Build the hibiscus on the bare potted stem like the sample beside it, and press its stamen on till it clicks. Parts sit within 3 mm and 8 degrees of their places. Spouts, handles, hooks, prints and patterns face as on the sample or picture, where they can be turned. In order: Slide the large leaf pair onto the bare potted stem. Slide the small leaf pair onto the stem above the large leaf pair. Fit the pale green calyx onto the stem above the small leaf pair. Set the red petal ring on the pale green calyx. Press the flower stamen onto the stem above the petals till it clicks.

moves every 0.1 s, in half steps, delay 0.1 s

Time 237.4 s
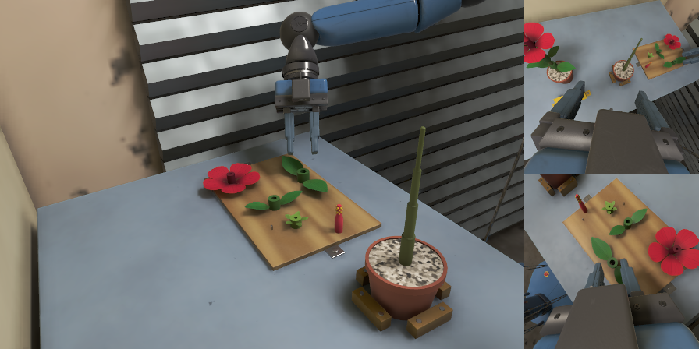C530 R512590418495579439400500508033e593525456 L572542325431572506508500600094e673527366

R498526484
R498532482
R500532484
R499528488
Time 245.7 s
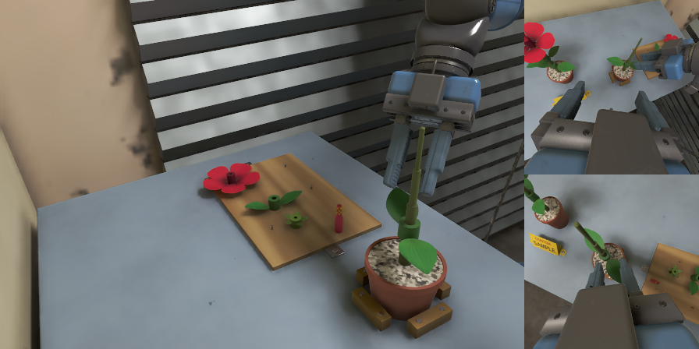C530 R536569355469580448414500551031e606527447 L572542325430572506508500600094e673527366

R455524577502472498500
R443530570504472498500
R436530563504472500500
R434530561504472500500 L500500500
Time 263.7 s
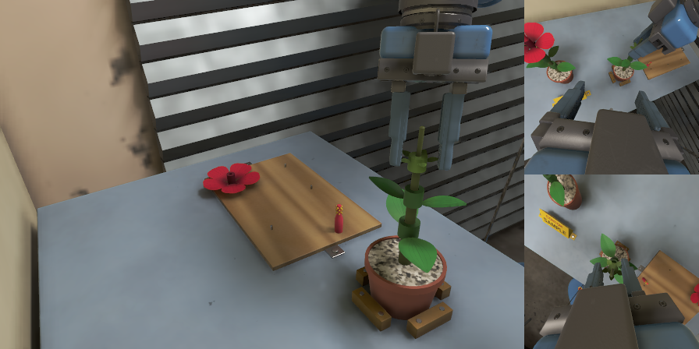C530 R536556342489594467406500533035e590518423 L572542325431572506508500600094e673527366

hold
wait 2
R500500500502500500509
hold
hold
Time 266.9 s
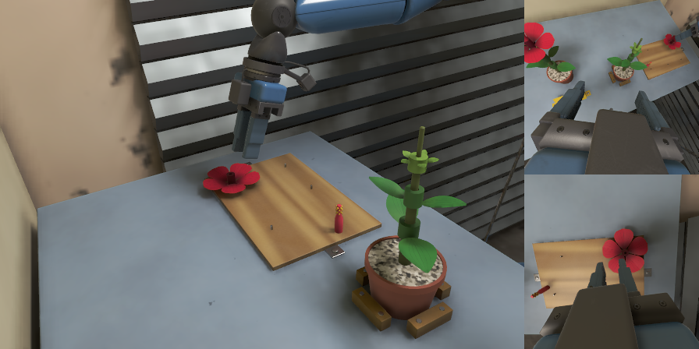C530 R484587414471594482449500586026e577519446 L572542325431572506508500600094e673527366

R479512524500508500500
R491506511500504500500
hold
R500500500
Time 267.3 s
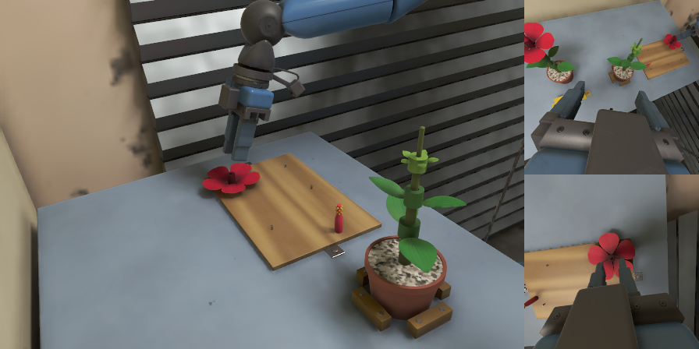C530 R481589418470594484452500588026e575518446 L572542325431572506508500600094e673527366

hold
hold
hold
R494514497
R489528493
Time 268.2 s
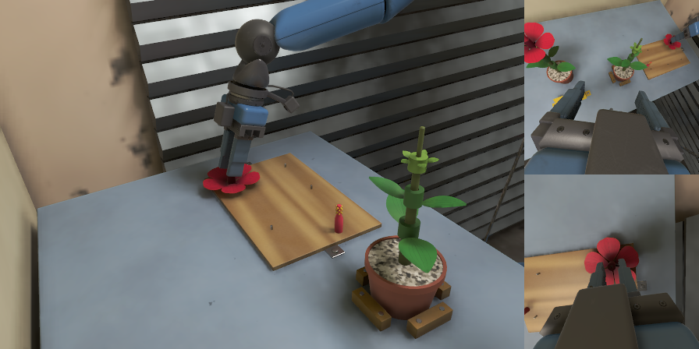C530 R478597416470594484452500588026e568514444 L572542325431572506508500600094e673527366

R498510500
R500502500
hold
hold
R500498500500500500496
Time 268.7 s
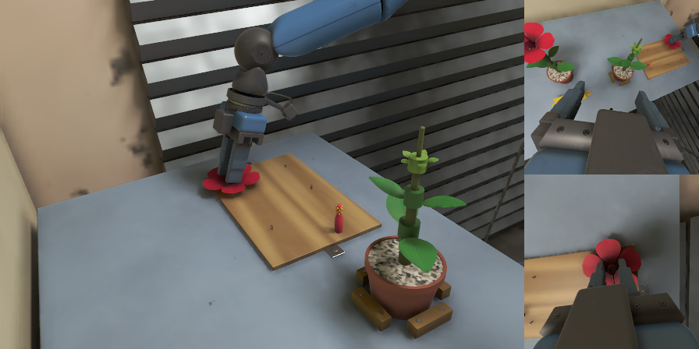C530 R477599416470594484452500588026e567513444 L572542325431572506508500600094e673527366

hold
hold
hold
R502500500500500500496
hold
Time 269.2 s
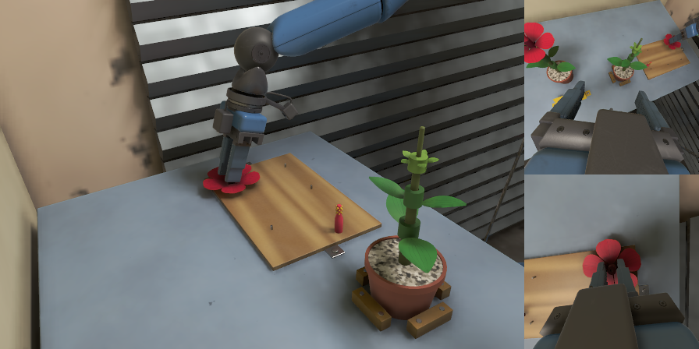C530 R477599416470594484452500588018e567513444 L572542325431572506508500600094e673527366

R500500500500500500496
hold
R500500500500500500496
hold
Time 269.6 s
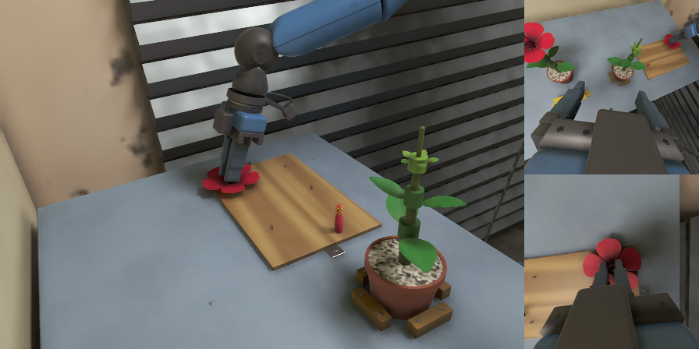C530 R477599416470594484452500588015e567513444 L572542325431572506508500600094e673527366

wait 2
R502478500
R505456495
R519442476500494500500
R533432456500486500500
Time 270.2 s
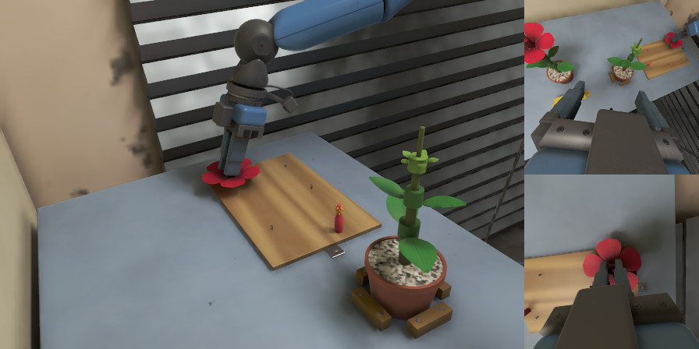C530 R478592415470594484452500588015e572516444 L572542325431572506508500600094e673527366

R545432443500482500500
R550436435500480500500
R550438433500480500500
R550436433498480500500
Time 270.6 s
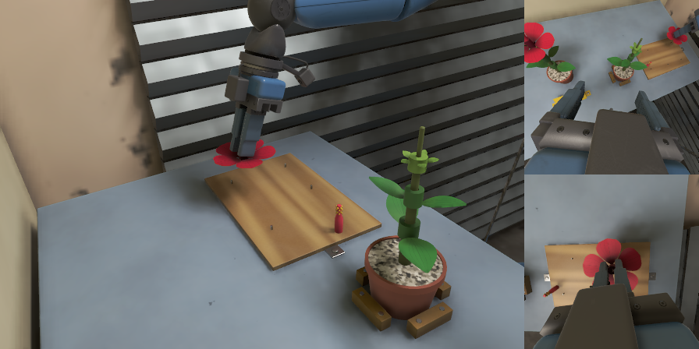C530 R488578402472594480440499580015e580520442 L572542325431572506508500600094e673527366

R550436433498478500500
R552438434500478498500
R552438434500480498500
R550438433500480500500
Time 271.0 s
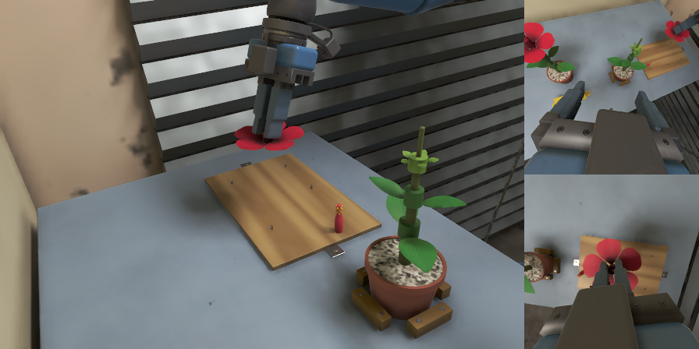C530 R500564387476594476428500570015e584521439 L572542325431572506508500600094e673527366

R550436433500480500500
R550436433500480498500
R550438433498480498500
R552438434498480500500
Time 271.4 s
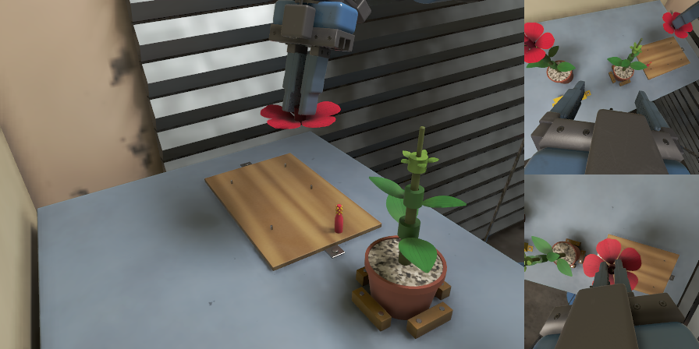C530 R511549373480594472419500558015e584519433 L572542325431572506508500600094e673527366

R554444434500480500500
R557452430500478500500
R559468424500478500500
R559484422500480498500
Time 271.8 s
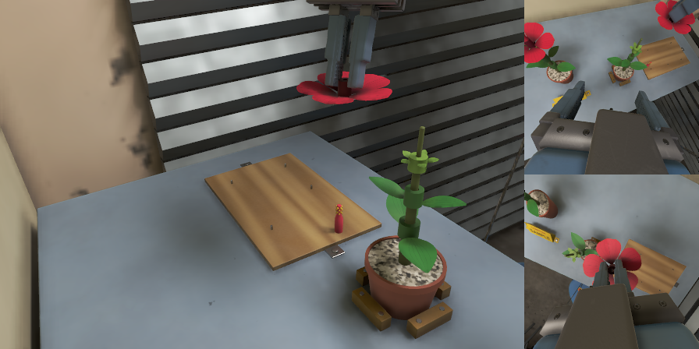C530 R523538357484594469410500544015e584517425 L572542325431572506508500600094e673527366

R555494430500482498500
R547502443500486500500
R530512463498492500500
R514518484498496500500
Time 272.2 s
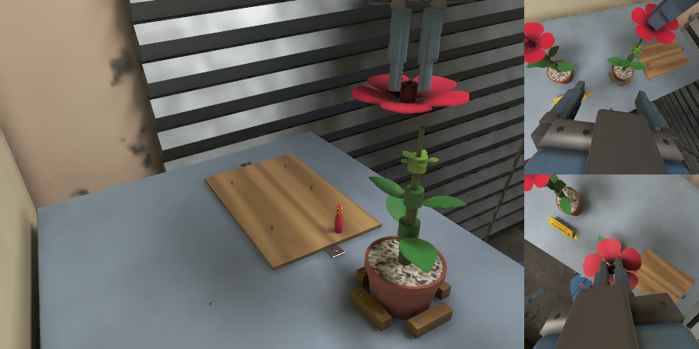C530 R535537343489594468406500533015e586515419 L572542325431572506508500600094e673527366

R505514495
hold
hold
hold
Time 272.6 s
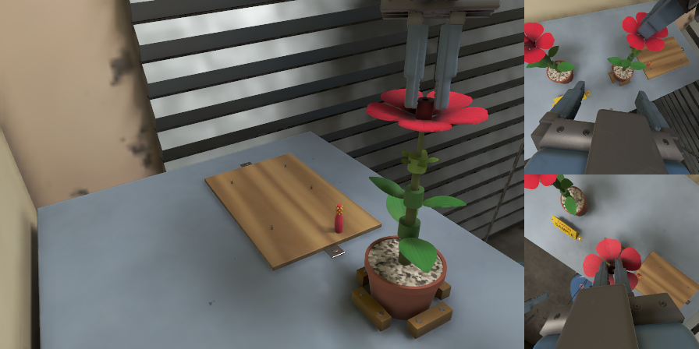C530 R536540341489594467405500532015e587515419 L572542325431572506508500600094e673527366

hold
R502504502
R502508502
R502512502
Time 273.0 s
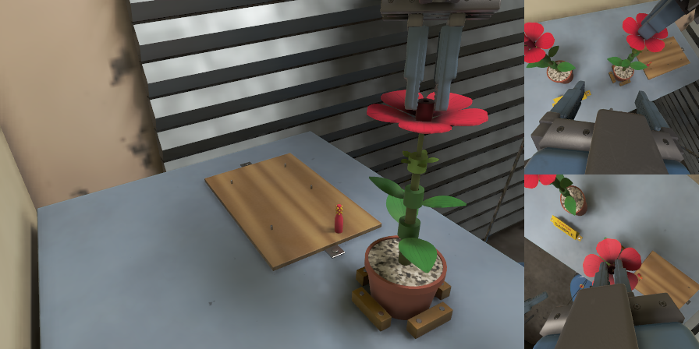C530 R536541342489594468405500532015e587516420 L572542325431572506508500600094e673527366

R500516502
R500528500
R500536500
R500532500
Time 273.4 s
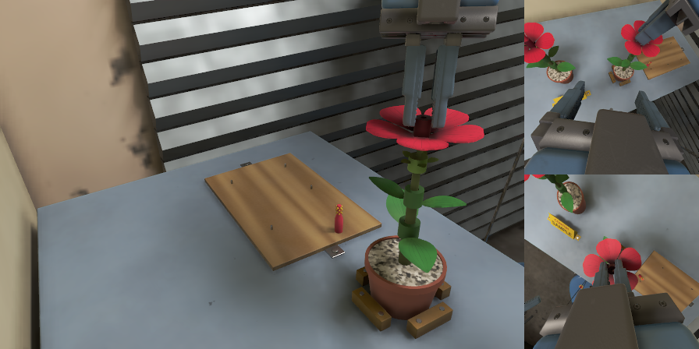C530 R536547342489594468405500532015e588517421 L572542325431572506508500600094e673527366

R500522500
R502512502
hold
R500500500
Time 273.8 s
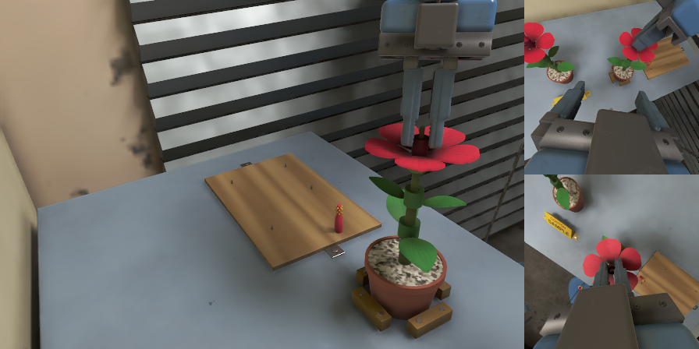C530 R536550342489594467405500532015e589517422 L572542325431572506508500600094e673527366

hold
R500500500500500500510
R500500500500500500509
hold
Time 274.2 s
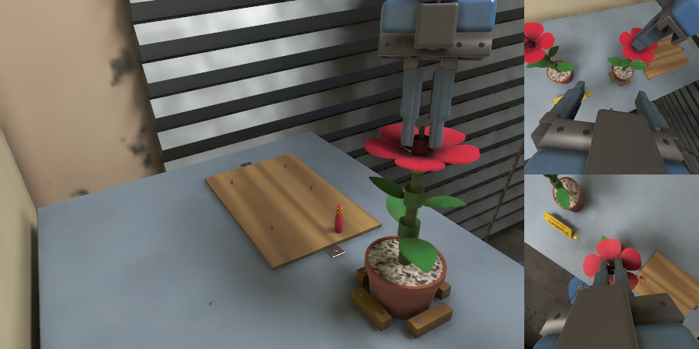C530 R536550342489594467405500532024e589517422 L572542325431572506508500600094e673527366

hold
hold
hold
hold
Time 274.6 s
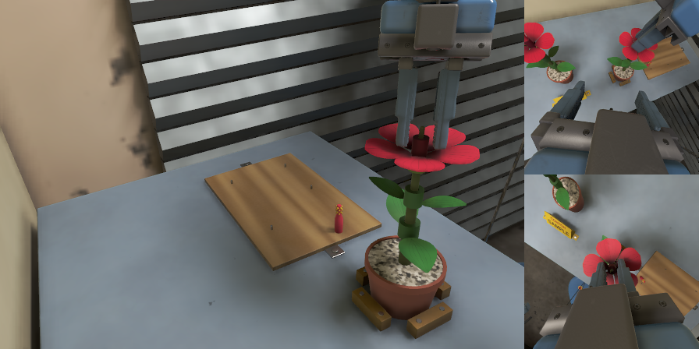C530 R536550342489594467405500532024e589517422 L572542325431572506508500600094e673527366

hold
R506488515
R510476533
R510472555
R504476573
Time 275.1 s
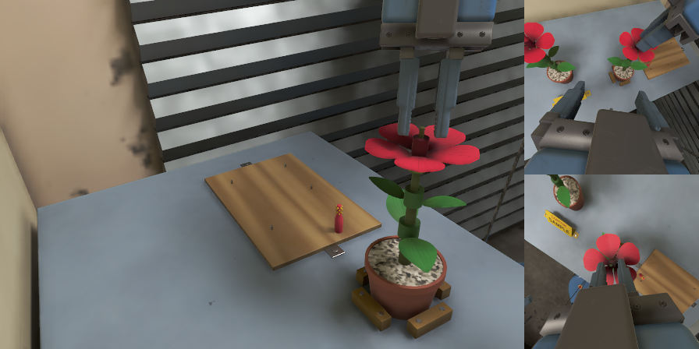C530 R537547347489594467405500532024e591519426 L572542325431572506508500600094e673527366

R490504581
R479536576500498500503
R473562559
R473578545
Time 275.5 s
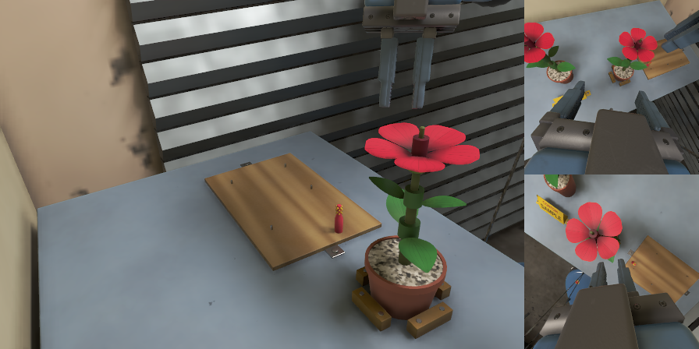C530 R534550363489594467405500531024e594523436 L572542325431572506508500600094e673527366

R473584537
R476584535
R477584538
R478582536
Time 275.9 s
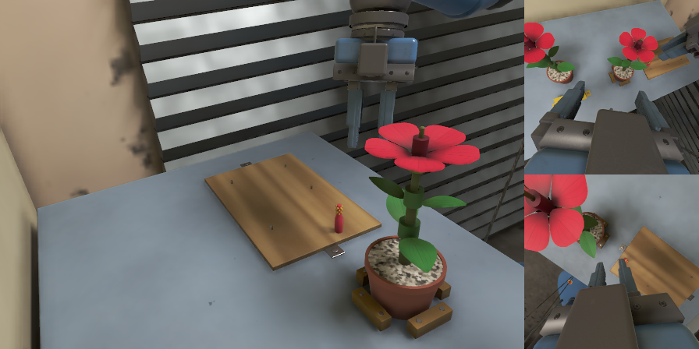C530 R529569372489594467405500531027e596525442 L572542325431572506508500600094e673527366

R478572532
R483560528
R488542519
R493526511
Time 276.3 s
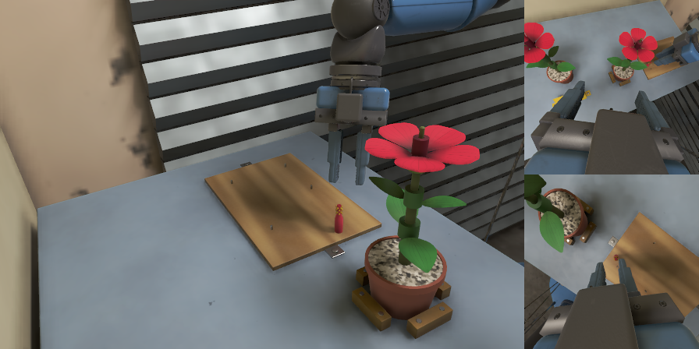C530 R524584378489594467405500531027e596525443 L572542325431572506508500600094e673527366

R495512505
hold
hold
hold
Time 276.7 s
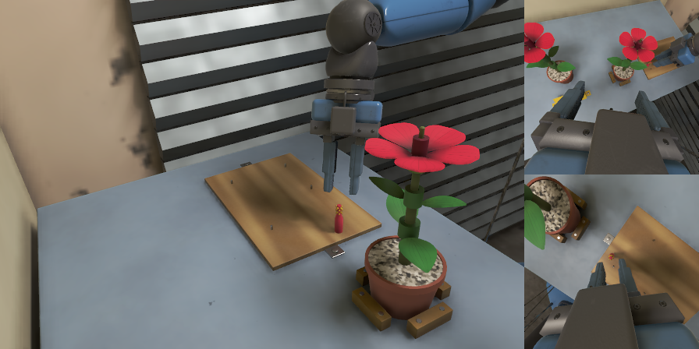C530 R523586379489594467405500531027e596525443 L572542325431572506508500600094e673527366

hold
R497518492
R494538481
R494542481
R496538485
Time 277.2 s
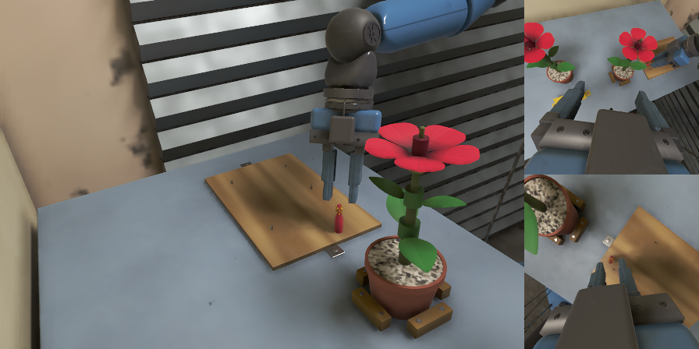C530 R522592377489594467405500531027e593524441 L572542325431572506508500600094e673527366

R497534492
R497526494
R500514498
hold
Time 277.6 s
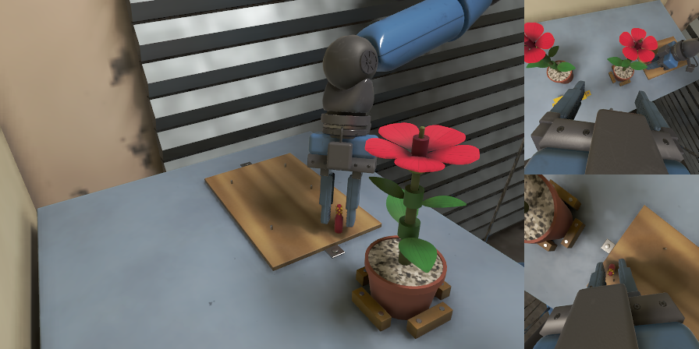C530 R522599375489594467405500531027e591523439 L572542325431572506508500600094e673527366

hold
hold
R500500500500502500492
hold
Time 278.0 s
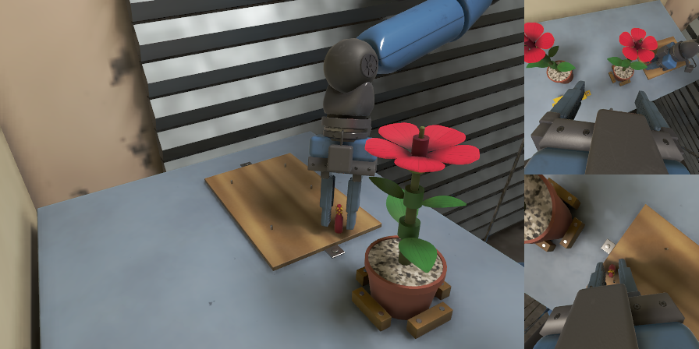C530 R522599375489594467405500532027e591523439 L572542325431572506508500600094e673527366

hold
hold
R500498500500500500492
hold
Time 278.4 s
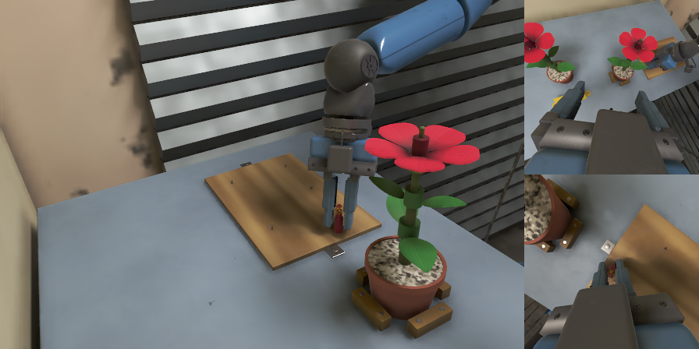C530 R522599375489594467405500532013e591523439 L572542325431572506508500600094e673527366

R500500500500500500495
hold
hold
hold
R500480500500500500495
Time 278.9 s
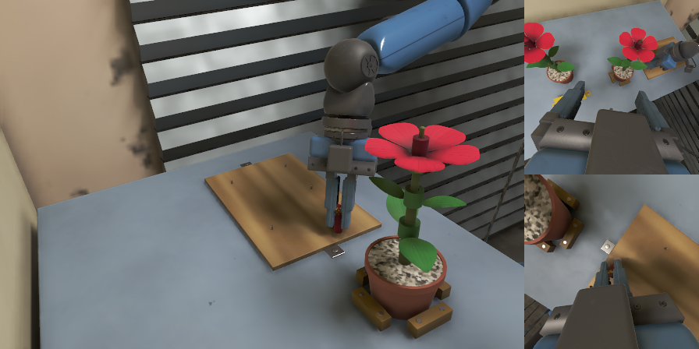C530 R522599375489594467405500532011e591523439 L572542325431572506508500600094e673527366

R500456498
R505434491
R510416481
R511408475
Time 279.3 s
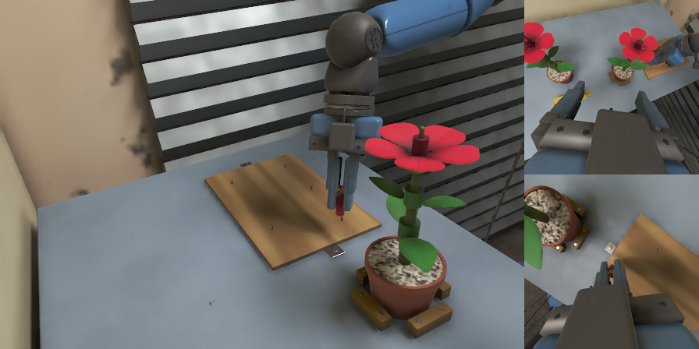C530 R523585373488594467405500532011e593524440 L572542325431572506508500600094e673527366

R511406471
R512406467
R512406467500498498500
R514406469
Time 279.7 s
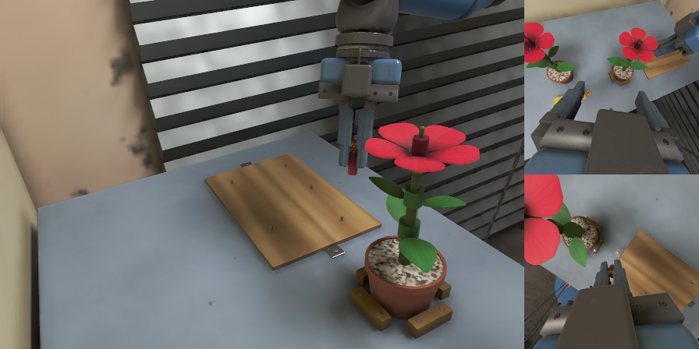C530 R525564366489594467405500532011e592523437 L572542325431572506508500600094e673527366

R514406469
R514408469
R514412465
R520428448
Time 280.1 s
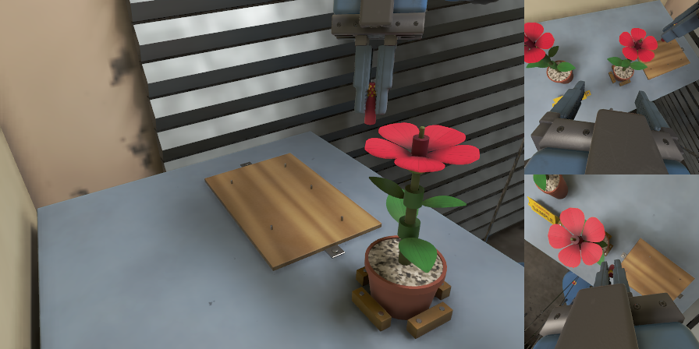C530 R529543359489594467405500532011e587520430 L572542325431572506508500600094e673527366

R528450433
R530478429
R527500439
R517512460
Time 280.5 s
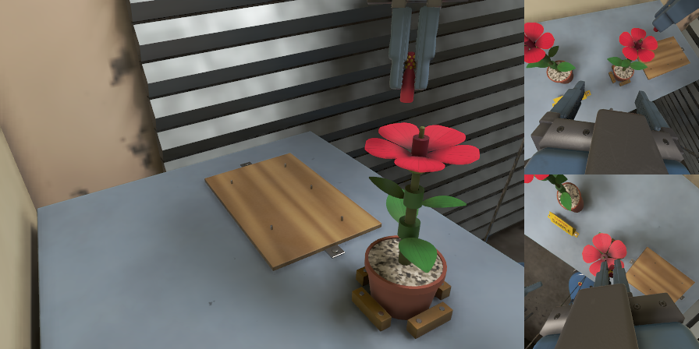C530 R535538344490594468405500532011e586516420 L572542325431572506508500600094e673527366

R508516481
R503512494
hold
hold
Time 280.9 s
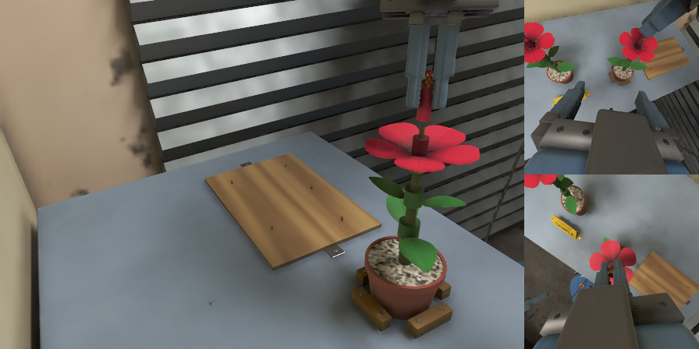C530 R536540342489594467405500532011e587515420 L572542325431572506508500600094e673527366

hold
hold
R500504500
R500508502
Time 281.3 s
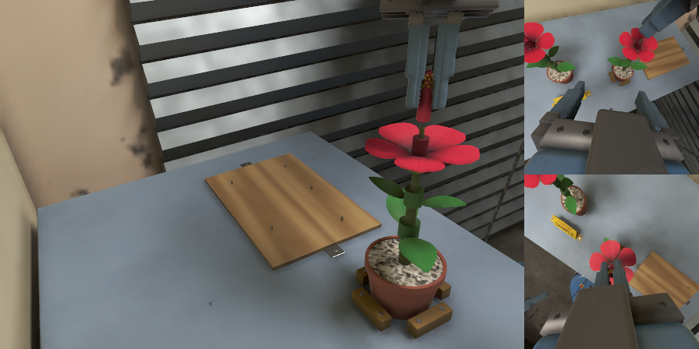C530 R536540342489594467405500531011e587515420 L572542325431572506508500600094e673527366

R500510502
R500510500
R500510500
R502512500
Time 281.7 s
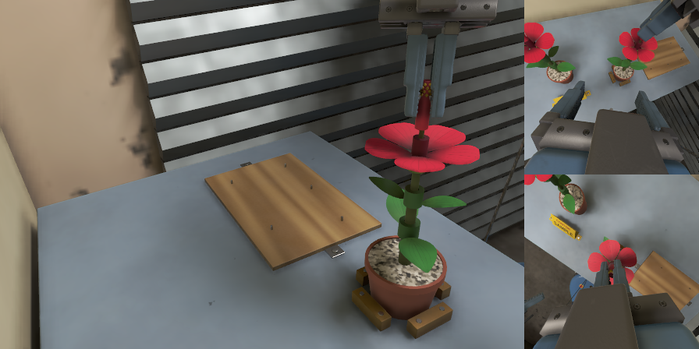C530 R536542342490594467405500531011e587516420 L572542325431572506508500600094e673527366

R500518502
R500516500
R500516500
R500520502
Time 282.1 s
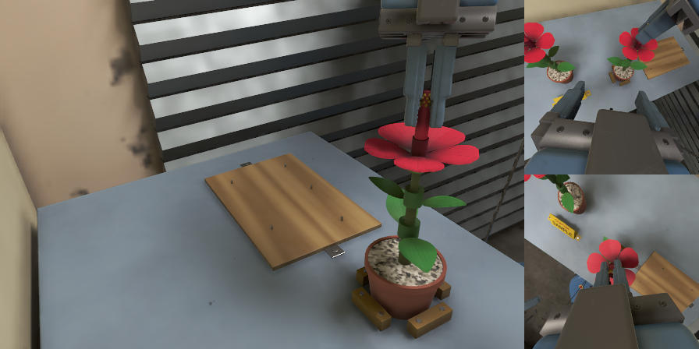C530 R536545342489594467405500531011e588516421 L572542325430572506508500600094e673527366

R500524502
R500526502
hold
hold
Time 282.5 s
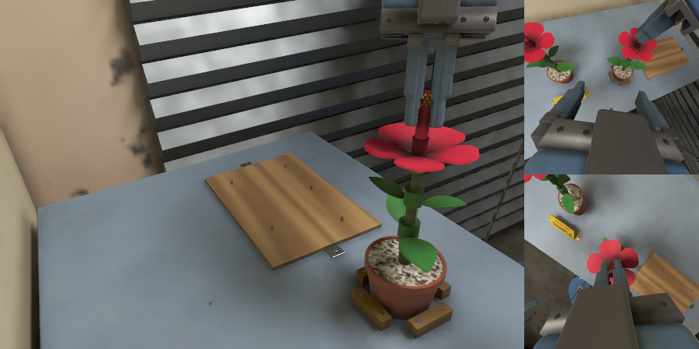C530 R536545342488593466405500531011e588516421 L572542326430572506508500600094e673527366

R500518502
R500510502
R500504502
R500498502
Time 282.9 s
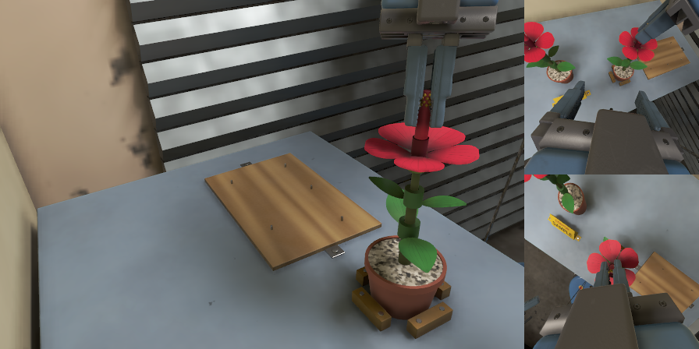C530 R536545342489594467405500531011e588517421 L572542325431572506508500600094e673527366

hold
hold
hold
hold
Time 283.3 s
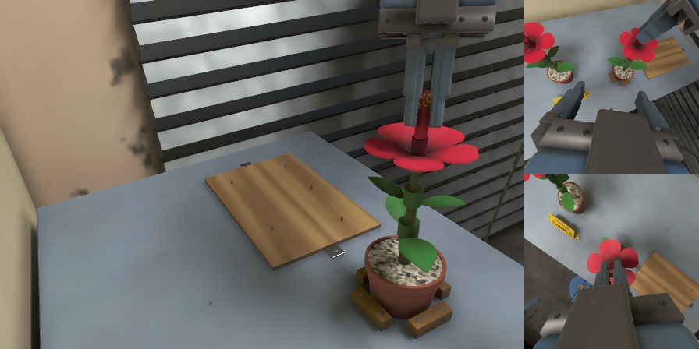C530 R536545342489594467405500531011e588516421 L572542325431572506508500600094e673527366

hold
R500500500502500500517
hold
hold
hold
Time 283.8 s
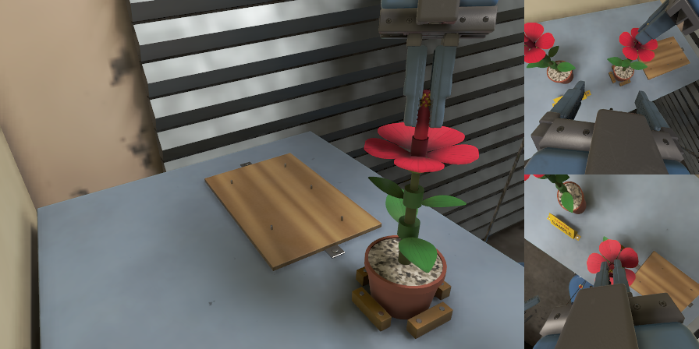C530 R536545342489594468405500531021e588516421 L572542325431572506508500600094e673527366

hold
hold
R502498502498500500522
R506492517494500501500
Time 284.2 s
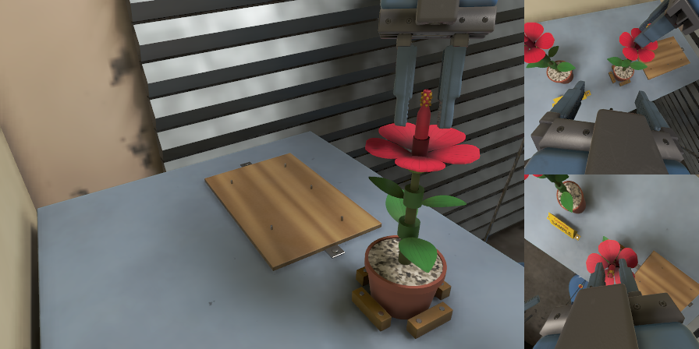C530 R536544342489594467405500531043e588516421 L572542325431572506508500600094e673527366

R512486538492500503500
R519480559485500506500
R526476573481500506500
R526478571481500506500
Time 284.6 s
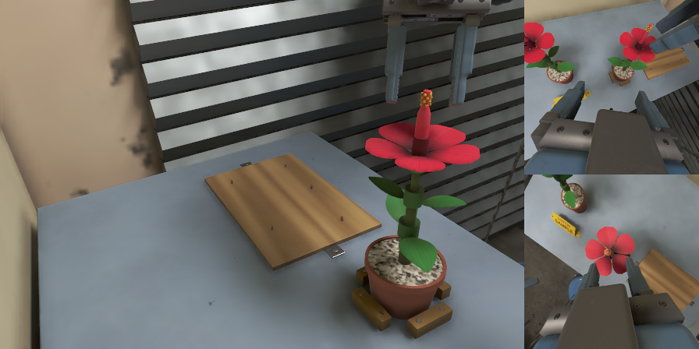C530 R540540354486589458405500532050e595523433 L572542325431572506508500600094e673527366

R519482559485500504500
R512488538490500503500
R508494521494500501500
R503498508
